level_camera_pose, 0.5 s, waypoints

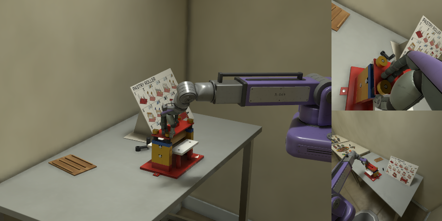R 20 760 1942, 1 100 0, -48 0 88, 34, tips 15 23 122, 24 72 123, 6 73 123, -9 31 77, -18 32 68. Base. Camera 1800, 0 32 95, 100 -1 0
R505690736501600500452500588034t500500500i500500500m500500500r500500500l500500500 B500500500

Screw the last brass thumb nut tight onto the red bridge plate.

R505690735500600500403500525034r500500501l500501503
